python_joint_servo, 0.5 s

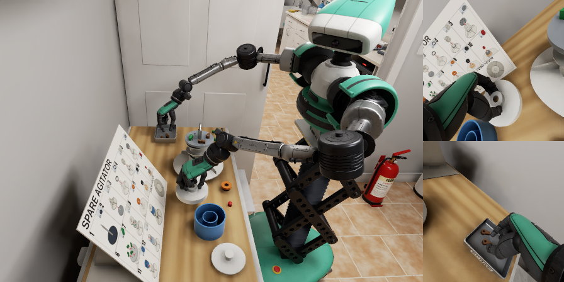R joints 89 38 -111 61 111 -30 2, 651 -209 56, -6 20 -98, 96 27 0, 8, tips 15 30 125, 15 64 126, 6 43 74, -10 40 66, -22 39 60. L joints 98 55 -114 106 49 -51 70, 540 215 87, 1 1 -100, -100 0 -1, 30, tips 15 -23 125, 24 -68 125, 7 -68 125, -10 -43 56, -22 -42 51. Torso joints 321. Base. Camera 570 923 751, -10 -83 -56, -99 8 6
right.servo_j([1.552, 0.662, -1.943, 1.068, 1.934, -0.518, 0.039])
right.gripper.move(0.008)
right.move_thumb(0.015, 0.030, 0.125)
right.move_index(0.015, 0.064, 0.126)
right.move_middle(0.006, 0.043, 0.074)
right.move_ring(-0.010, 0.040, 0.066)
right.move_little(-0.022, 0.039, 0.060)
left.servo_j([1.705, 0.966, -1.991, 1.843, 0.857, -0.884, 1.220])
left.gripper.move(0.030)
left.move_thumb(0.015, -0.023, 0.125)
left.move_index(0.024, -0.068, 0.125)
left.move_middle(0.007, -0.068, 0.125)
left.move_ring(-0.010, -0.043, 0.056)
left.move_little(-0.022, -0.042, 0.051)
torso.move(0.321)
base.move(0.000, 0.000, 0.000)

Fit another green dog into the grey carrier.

right.servo_j([1.567, 0.794, -1.863, 1.237, 2.036, -0.637, -0.264])
right.move_thumb(0.015, 0.031, 0.125)
right.move_index(0.015, 0.063, 0.126)
right.move_middle(0.006, 0.044, 0.074)
right.move_little(-0.021, 0.039, 0.060)
left.servo_j([1.704, 0.965, -1.992, 1.842, 0.856, -0.883, 1.221])
left.gripper.move(0.016)
left.move_thumb(0.016, -0.040, 0.121)
left.move_index(0.022, -0.056, 0.122)
left.move_middle(0.007, -0.062, 0.123)
left.move_ring(-0.011, -0.043, 0.055)
left.move_little(-0.021, -0.041, 0.051)
